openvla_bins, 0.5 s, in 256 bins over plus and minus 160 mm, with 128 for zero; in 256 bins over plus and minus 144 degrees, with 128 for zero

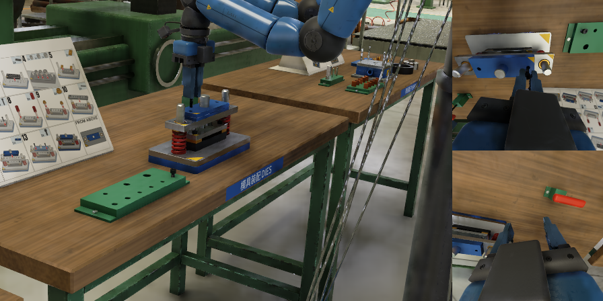R -91 -252 1892, -11 94 32, 11 -30 95, 65. L -81 -139 1593, -6 95 30, -67 18 -72, 12. Base. Camera 529, 7 -95 -30

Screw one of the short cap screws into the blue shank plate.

128 128 128 128 128 128 176 126 141 131 128 128 128 0 128 128 128
